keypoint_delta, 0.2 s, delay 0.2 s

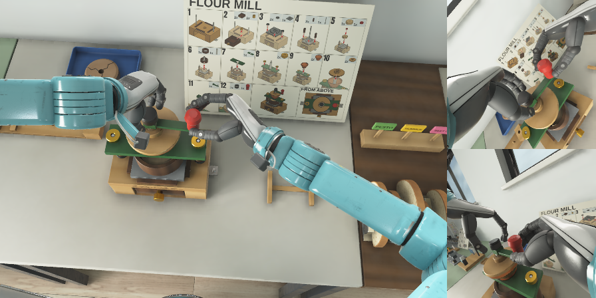R -43 663 363, -91 41 5, -5 -22 97, 23, tips 15 26 125, 24 67 125, 7 62 126. L -131 654 369, 0 100 0, -38 0 -92, 44, tips 15 -17 125, 24 -76 126, 6 -76 126. Base. Camera 918, 1 91 42, 100 -2 0

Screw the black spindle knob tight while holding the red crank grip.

R500500500500499505501501496t500502500i500500500m500499499 L501500500559500501441499501t499500500i500499500m500500500
